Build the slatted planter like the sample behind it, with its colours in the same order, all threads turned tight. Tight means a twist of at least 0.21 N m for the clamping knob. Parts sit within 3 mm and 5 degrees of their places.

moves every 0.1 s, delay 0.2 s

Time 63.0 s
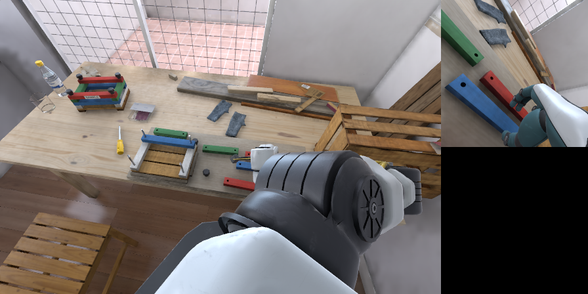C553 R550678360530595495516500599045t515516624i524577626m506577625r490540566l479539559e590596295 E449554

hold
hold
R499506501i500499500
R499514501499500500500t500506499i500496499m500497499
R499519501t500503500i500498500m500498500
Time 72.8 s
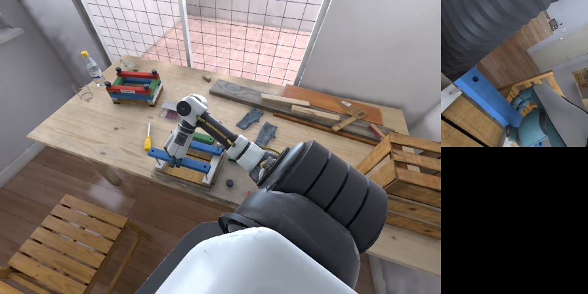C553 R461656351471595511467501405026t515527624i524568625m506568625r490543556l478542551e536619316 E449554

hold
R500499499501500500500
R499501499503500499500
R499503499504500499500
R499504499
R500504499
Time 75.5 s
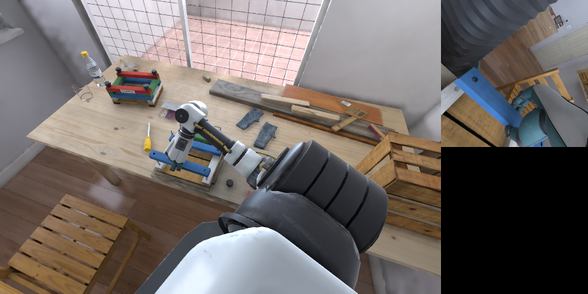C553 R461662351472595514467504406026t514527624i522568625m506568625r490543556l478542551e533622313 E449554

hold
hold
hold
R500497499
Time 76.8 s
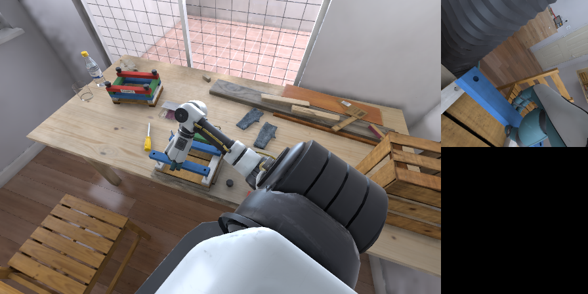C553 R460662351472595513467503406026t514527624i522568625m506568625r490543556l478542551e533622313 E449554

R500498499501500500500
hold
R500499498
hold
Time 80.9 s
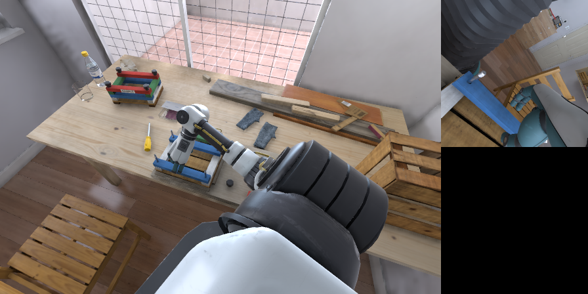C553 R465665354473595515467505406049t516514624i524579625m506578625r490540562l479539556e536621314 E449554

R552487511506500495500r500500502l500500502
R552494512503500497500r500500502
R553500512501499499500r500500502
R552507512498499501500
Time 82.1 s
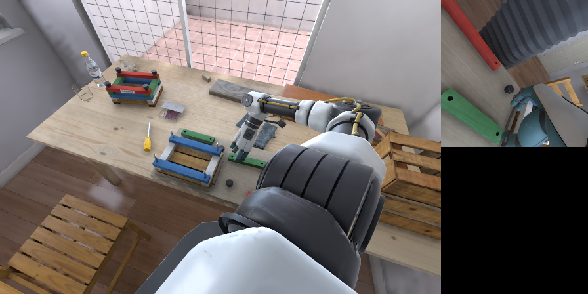C553 R525671369471595511471502404049t515515624i524579625m506578625r490540565l479539560e575584328 E449554

R508517500499500500500
R500511499
R499503499500500499500
hold
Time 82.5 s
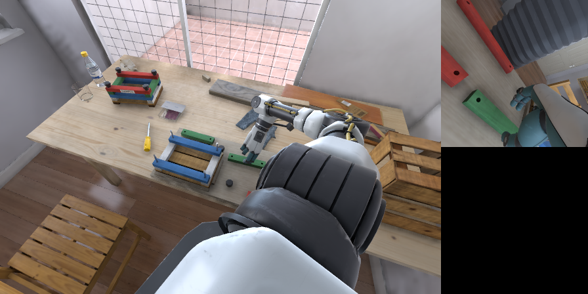C553 R531678370469595509471499404049t515515624i524579625m506578625r490540566l479539560e571592326 E449554

hold
hold
R499506500t500504500i500496500m500497500
R498513500t500508500m500496499l500500499
R498518499t500503500m500497500l500501500
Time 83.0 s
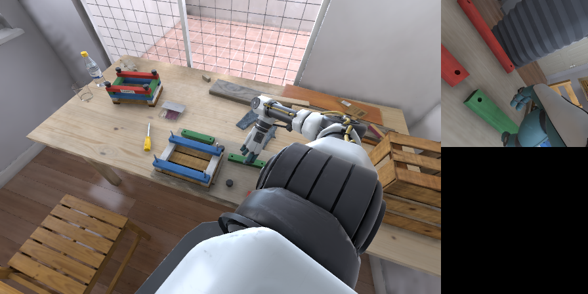C553 R531678370470595509471500404048t515515624i524579625m506578625r490540565l479539560e571593326 E449554

R499518499t500508499i500496499m500496499l500500499
R499515499t500499500i500499500m500500501l500500501
R499512499i500501500
R499506499
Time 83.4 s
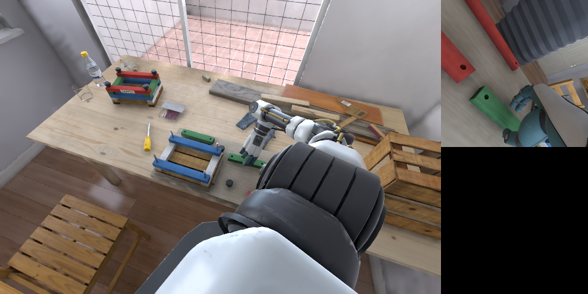C553 R531686370470595508471499404036t515522624i524573625m506573625r490540566l479539559e565600324 E449554

hold
hold
hold
Rt500504500i500496500m500494499
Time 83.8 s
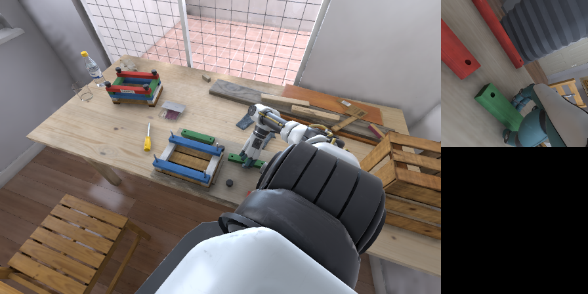C553 R531689371470595509471500404040t515520624i524575625m506575626r490540566l478539560e563602324 E449554

hold
Rt500504500i500496500m500494499
Rt500503500i500496500m500495500
Rt500503500i500496500
Rt500498500i500496500m500501500
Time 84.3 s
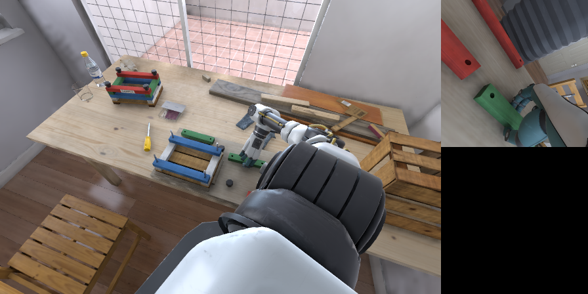C553 R531689371470595509471500404031t515523624i524571625m506569625r490540566l478539560e563602324 E449554

Ri500496500
Rt500507499i500498500m500496499l500500499
Rt502524494i499493498m499488496r500500498l501500497
Rt504537487i498486495m499482493r500500497
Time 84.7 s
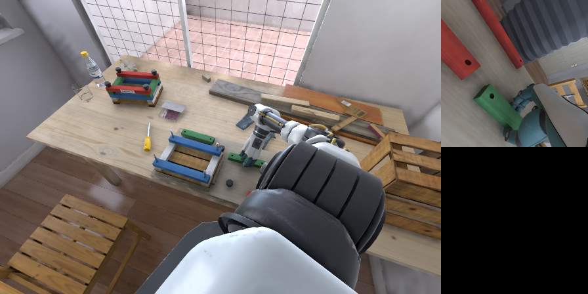C553 R531689371470595509471500404031t515521624i524567625m506569625r490540566l478539560e563602324 E449554

R499492499t504538484i498483494m499482492l501501497
R499482499i498481494m499480492r500500497l501500497
R496470501500501499500r500500497l500500498
R490461503500504499500l500500498
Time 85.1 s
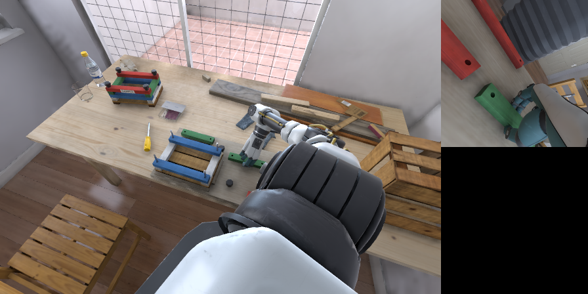C553 R531687370470595509471500404026t516526624i524567625m506567625r491540563l479540557e565600324 E449554

R479457506499509499500i497481493m500480491r499500497l500500498
R466457510498514498500
R457458514497518498500r500501497l500501498
R453460515497520498500
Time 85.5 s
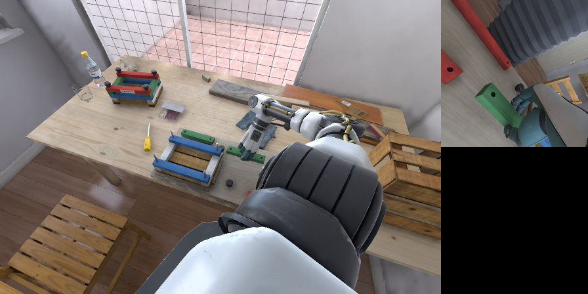C553 R526673373472596510464500407025t516526624i523567625m506567625r490540559l479540554e572588328 E449554

R452462515498521498500
R450465513498522498500t503536485r499501499l500501499
R447470512498524498500
R444477510499527498500
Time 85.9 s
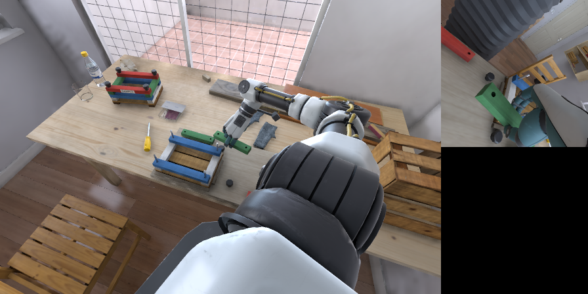C553 R508658379479597513440498420025t516526624i523567625m506567625r490541557l479541552e570585331 E449554

R441485507500528498500r500502499
R440492505500529498500
R440496502501530499500
R441499500502531499500
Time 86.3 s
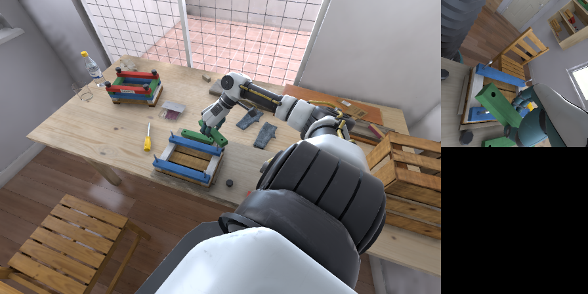C553 R486650383488598518416500446025t516526624i523567625m506567625r490543556l478541551e560597330 E449554

R443500496503530499500
R444501493504530499500
R446501489505530500500
R447501486505530500500
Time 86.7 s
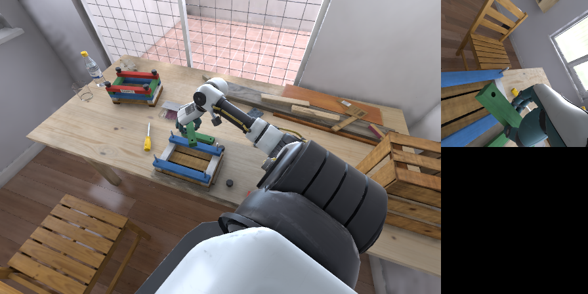C553 R464650383498597522401501484025t516526624i523567625m506567625r490543556l478541551e539616320 E449554

R452503484505527500500
R459505485505524500500
R472509488504517500500
R486513492
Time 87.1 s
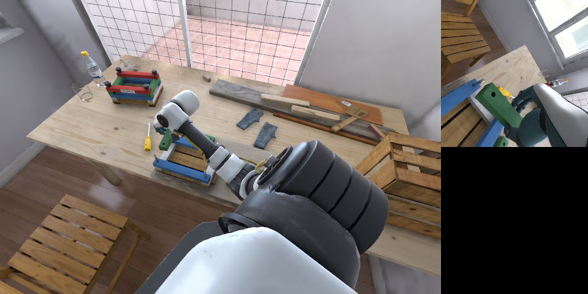C553 R445651379507596527402501522025t516526624i523567625m506567625r490543556l478541551e513626303 E449554

R497512496t502536485
R501507498501500499500
hold
hold
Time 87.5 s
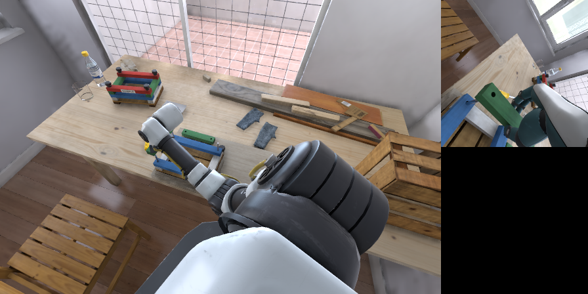C553 R440656377510595529406500533025t515526624i523567625m506567625r490543556l478541551e508627298 E449554

hold
hold
hold
hold
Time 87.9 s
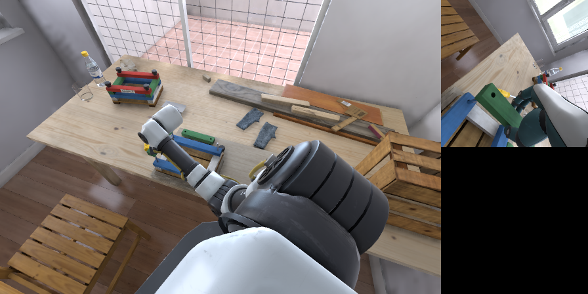C553 R440656377511595529406500533025t515526624i523567625m506567625r490543556l478541551e508627298 E449554

R501498499
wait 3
R500500498
R500502497501498501500
R500504497502497501500
R500504498
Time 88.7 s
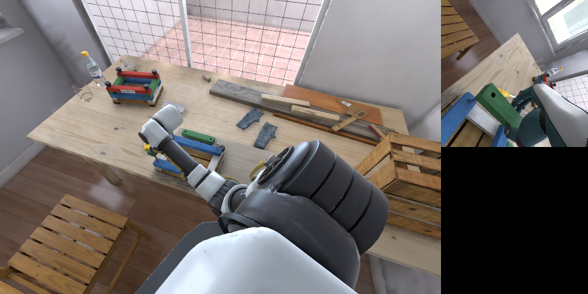C553 R440656377510595529406500533025t515526624i523567625m506567625r490543556l478541551e508627297 E449554

R500504499
R499503499
R499503499
R500503498
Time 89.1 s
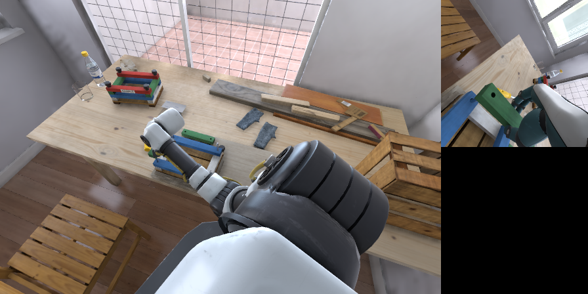C553 R440659377509595531405499530025t515526624i523567625m506567625r490543556l478541551e509628297 E449554

R500504499
R500504499
R500503499
R500503498
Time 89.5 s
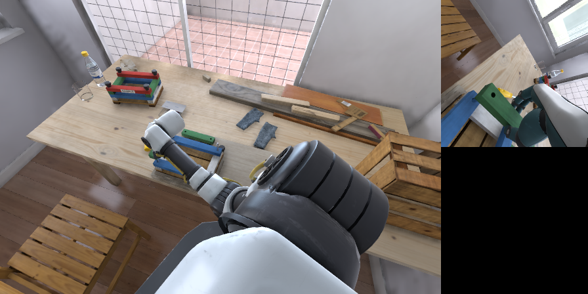C553 R440661377509595531405499530025t515526624i523567625m506567625r490543556l478541551e509628296 E449554

R500502498
hold
R500499499
hold
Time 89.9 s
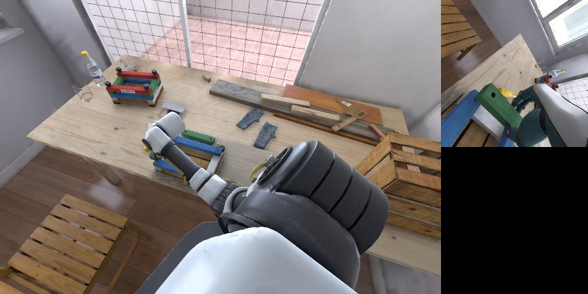C553 R440662376509595531405499530025t515526624i523567625m506567625r490543556l478541551e509628296 E449554

hold
R500508499
R500517499t501536485m499479490
R500521499
R500516499
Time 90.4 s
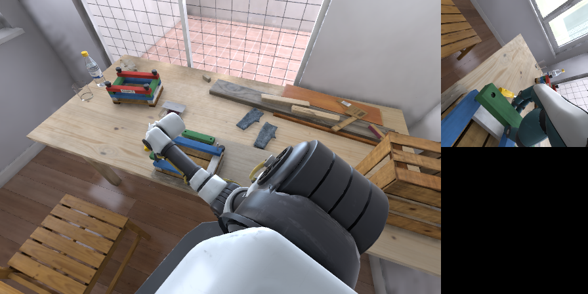C553 R440665377509595531405499530025t515526624i523567625m506567625r490543556l478541551e509628296 E449554

R500509499
hold
R500499499
hold
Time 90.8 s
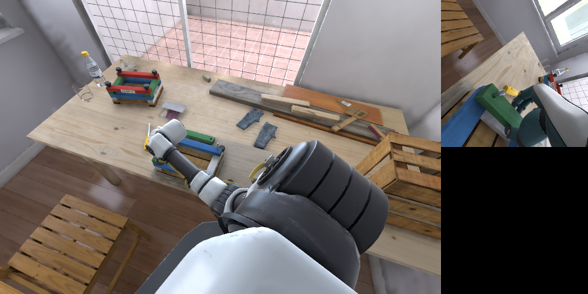C553 R440671377509595531405499531025t514526624i522567625m504567625r490543556l478541551e509628295 E449554

hold
R500499499t501519495i500491498m501489496
Rt500499500i500499500m500499500
Rt500498500i500502500m500502500
R500496498t500497500i499504500m499504500
R500487498t500490500i500511500m500510500r500499502l500499502
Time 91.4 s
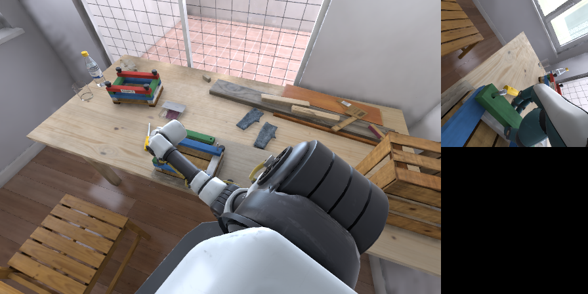C553 R440671377509595531405499531029t514523624i523568625m505568626r490543556l478541551e509628295 E449554

R501477499500501500500t500489500i501512500m501511500r500497503l500499504
R504471503500506503500t501494500i501506500m501507500r500499505l500499503
R507471508499511506500m501502500r500499503l501499505
R512474513498518509500r500500502
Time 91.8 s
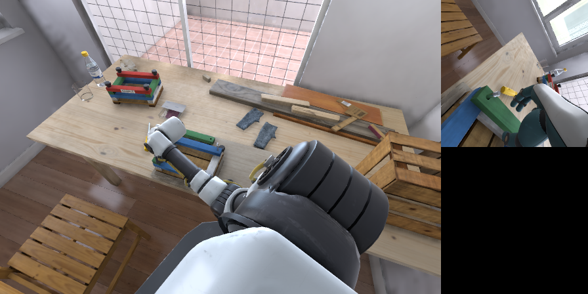C553 R440665377509595531406498533050t514514624i523580625m505579626r490541559l478540554e510628296 E449554

R516478517498523512500t500501500r500500502l501499504
R518481518497527513500m501500500r500500502l500500502
R519480519497528513500r500500502
R518480519496528513500r500500502
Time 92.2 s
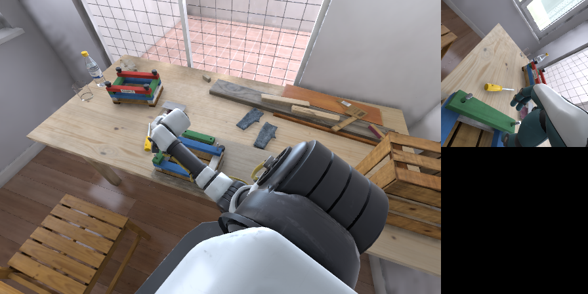C553 R446656383503597526420486559049t515515624i523579625m506579626r490541563l479539559e515628298 E449554

R518482519496528513500r500500502
R518485519495528512500r500500502
R518491519495527512500
R518500519494527512500r500499501
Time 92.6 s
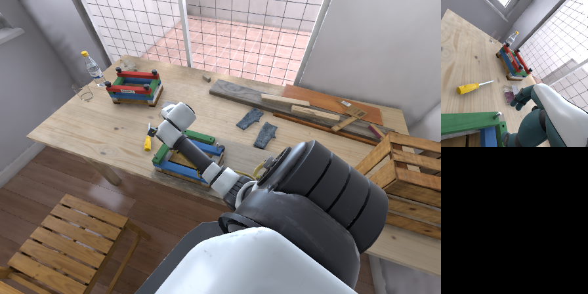C553 R453650391494598520451480585049t515515624i523579625m507579626r490541565l478539559e518627302 E449554

R518509518494527513500
R518519518494528514500
R518528518494527514500
R518535518493527514500
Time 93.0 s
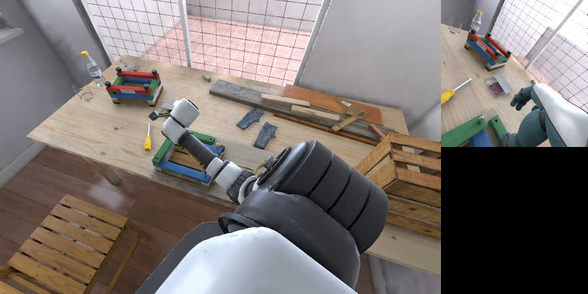C553 R460653399484597516489482598049t515515624i523579625m507579626r490540566l478539559e521626306 E449554

R517538518492526514500
R516539516492524513500
R514538513493520511500
R508530508496512507500
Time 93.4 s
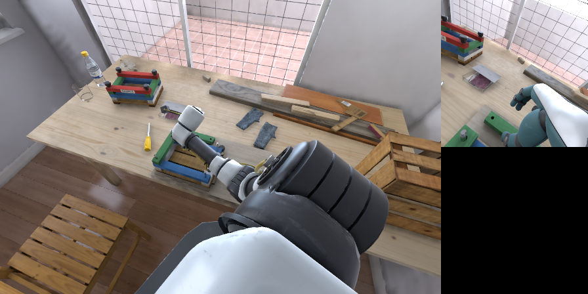C553 R466668406471595513526494596049t515515624i523579625m507579626r490540566l478539559e520624309 E449554

R503522503498505503500
R500511499
R500503498
hold
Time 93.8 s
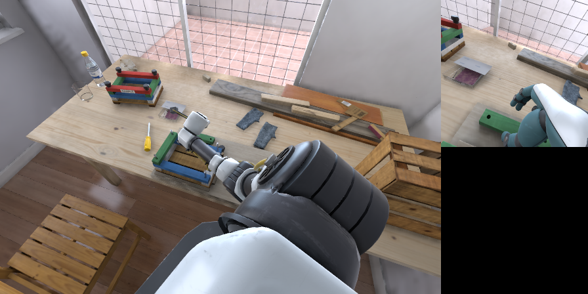C553 R468678408466593513537501593049t515515624i523579625m507579626r490540566l478539559e517623310 E449554

hold
hold
R505503497501499500500t500503500i500499500m500498500
R510509496501498500500t501513498i500494499m500493498r500501498l501500499
R510516496t500504500i500498500m500497500r500501500l501500500
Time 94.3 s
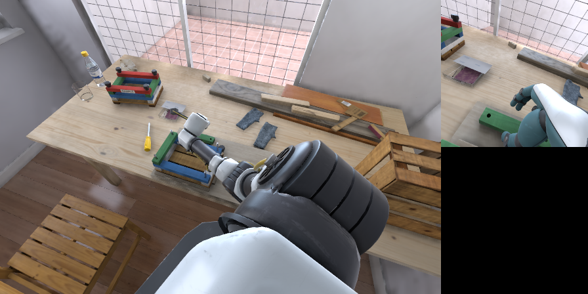C553 R469679408466593513536500593048t515515624i523579625m507578626r490540566l478539559e518623310 E449554

R505520497500499500500t501513498i500493499m500493498r500500498l500500499
R501519498t499496501i500500501m500501501r500500501l500500501
R499514499
Rt499492501
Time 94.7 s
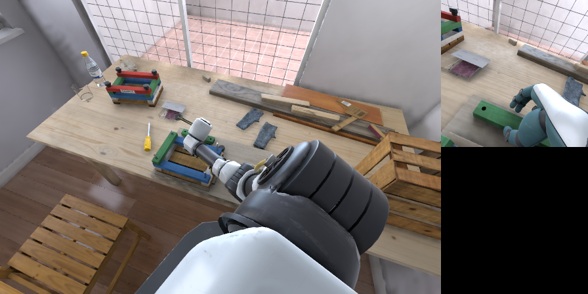C553 R471687407466593513535500594031t516526623i523573625m507572624r490540565l479539559e518624309 E449554

R500501499t500497500
hold
hold
hold
Rt500505500i500494500m500495500
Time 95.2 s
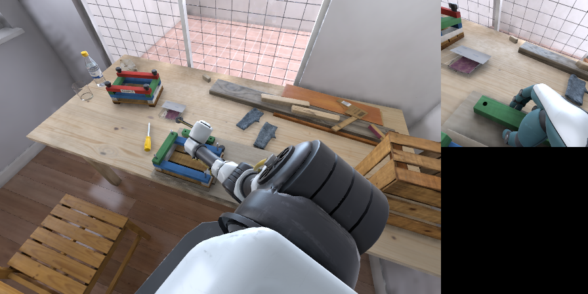C553 R471689407466593513535500594041t515519624i523575626m507575625r490541566l479539560e517623309 E449554

hold
Rt500505500i500493500m500494500
Rt500504500i500493499m500494500
Rt500504500i500493499m500494500
Rt500501500i500498500m500499500
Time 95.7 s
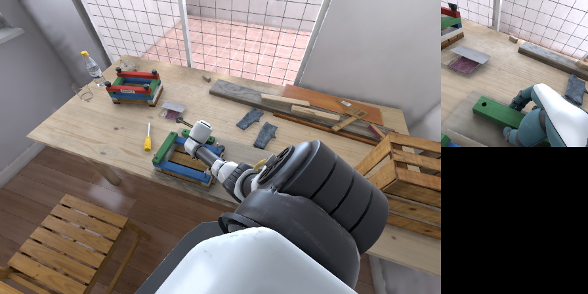C553 R471689407466593513535500594030t515523624i523569626m507569626r490541566l479539560e517623309 E449554

Rt501516496i499493498m499494497r500500499l500500499
Rt503530490i498486495m499488494r500500497l500500497
R499497499t505539484i498480493m499482492l501500497
R499488499r500500497
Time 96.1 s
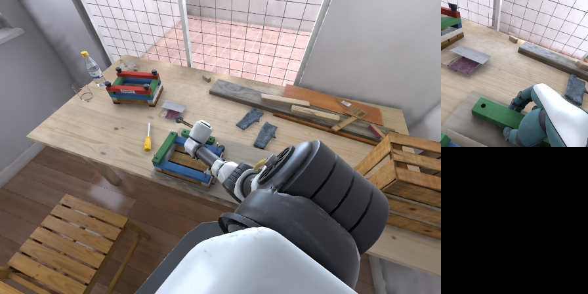C553 R471689407466593513535500594027t515524624i523566626m506567625r490541565l479539559e517623309 E449554

R499477499t505538484i497479493m499482492r500500497l501501498
R501464499l500500498
R501455499r500500497l500500498
R500447499i497479492l500500498
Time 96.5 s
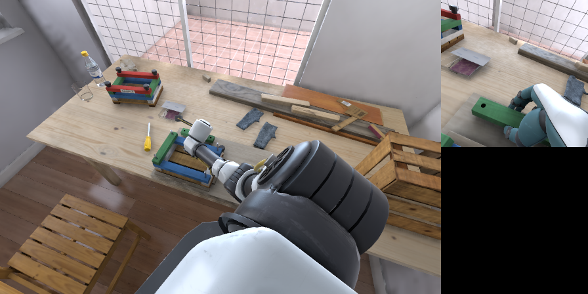C553 R471684407466593513535500594026t515526624i524566626m507567625r490540561l479540556e520624309 E449554

R500443499r500501497l500501498
R500441499
R499443499r500501498l500501498
R499455499
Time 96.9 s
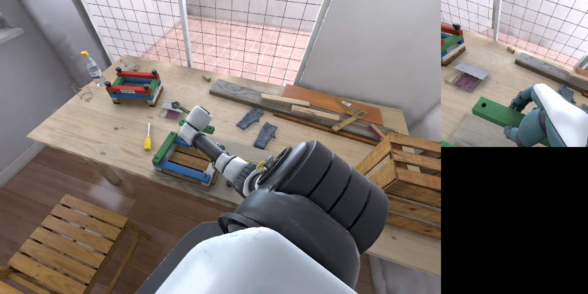C553 R471663407466593513535500594025t515526624i523566626m506567625r490541558l479540553e526623311 E449554

R499468499r499501498
R500483499
hold
hold
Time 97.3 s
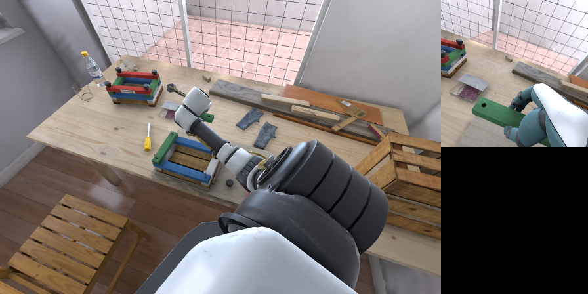C553 R471648407466593513535500594025t515526624i523566626m506567625r490542556l478541551e527621314 E449554

hold
B497499496
B489495484
B478490469
B469486457
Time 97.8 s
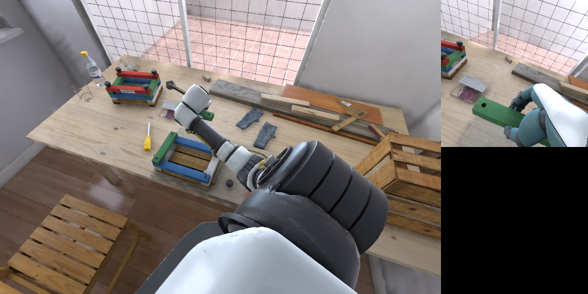C553 R471647407467593512535500594025t515526624i523566626m506567625r490542556l478541551e530621314 E449554

B466485454
B469486458
B477490469
B489495485
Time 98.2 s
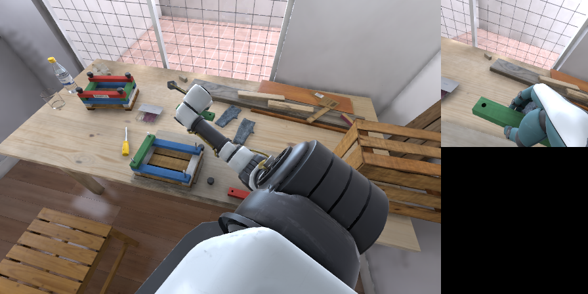C553 R472647407466593513535500594025t515526624i523566626m506567625r490542556l478541551e530621313 E449554

hold
hold
hold
hold
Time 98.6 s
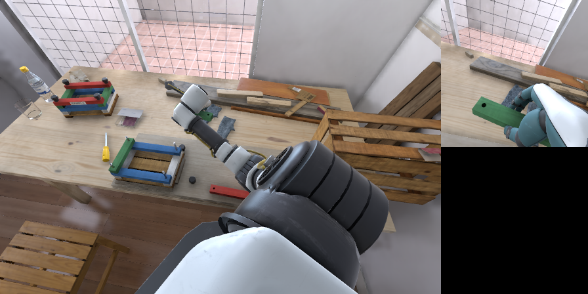C553 R469647407466593513535500594025t515526624i523566626m506567625r490542556l478541551e524621315 E449554

hold
hold
hold
hold
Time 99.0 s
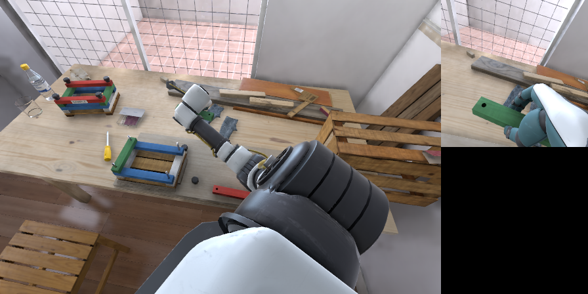C553 R471647407466593513535500594025t515526624i523566626m506567625r490542556l478541551e527621314 E449554

hold
hold
R498498494500495499500
R496498489501490497500
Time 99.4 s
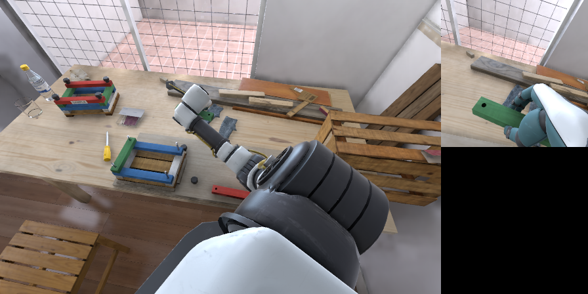C553 R471647407466593513535500594025t515526624i523566626m506567625r490542556l478541551e527621314 E449554

R493498481501482495500
R490498476501476494500
R489497473501473494500
R488497472500472495500
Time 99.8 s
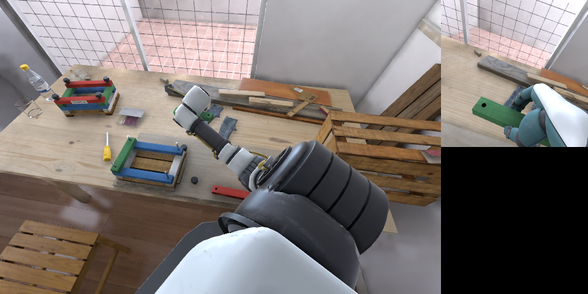C553 R469647402469595508518498598025t515526624i523566626m506567625r490542556l478541551e530622312 E449554

R488498472500472496500
R488498472499471496500
R488498472499471497500
R488498472498471498500
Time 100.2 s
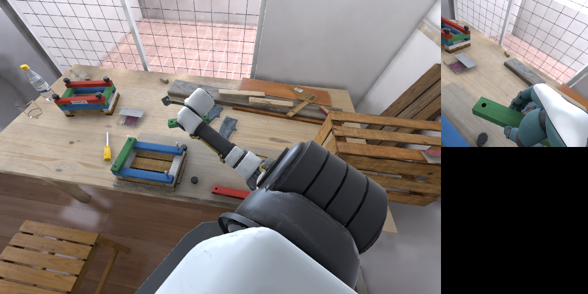C553 R465647391475597498480497598025t515526624i523566626m506567625r490542556l478541551e536622311 E449554

R488499472498471499500
R488500473498471499500
R488501472497471500500
R488502473496472501500
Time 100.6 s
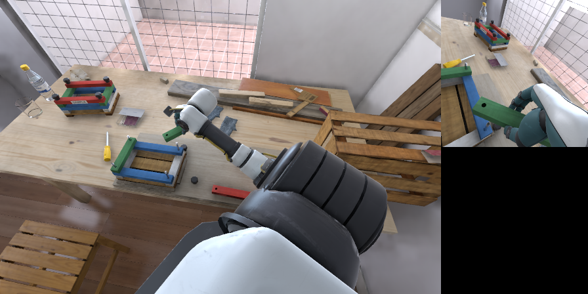C553 R460647380481597487443500583025t515526624i523566626m506567625r490542556l478541551e540621312 E449554

R488502473496472502500
R487503473496472502500
R488504472495472503500
R488505473495472504500
